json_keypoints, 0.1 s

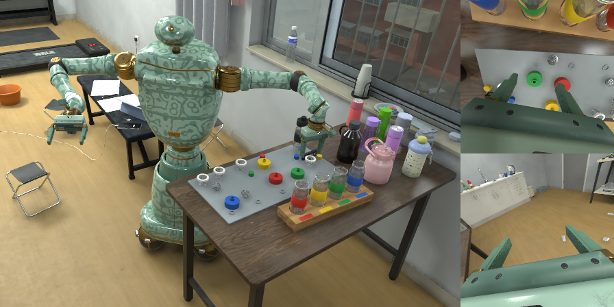R 558 -311 976, 92 25 -30, 26 -97 -1, 110. L 278 638 919, 1 1 -100, 58 -81 0, 76. Base. Camera 1811 528 1840, -83 -13 -54, -19 98 6
{"right": {"points": [447.3, -340.6, 1011.1, 541.0, -247.8, 976.2, 574.8, -373.3, 975.0]}, "left": {"points": [276.9, 636.8, 1038.5, 306.5, 598.6, 918.6, 250.3, 676.9, 918.5]}, "base": [0.0, 0.0, 0.000]}

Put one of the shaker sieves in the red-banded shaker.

{"right": {"points": [447.3, -340.5, 1010.9, 541.1, -247.7, 976.0, 574.8, -373.3, 974.8]}, "left": {"points": [224.3, 643.9, 1021.5, 257.8, 608.0, 901.8, 193.1, 679.4, 901.1]}, "base": [0.0, -0.2, 0.000]}
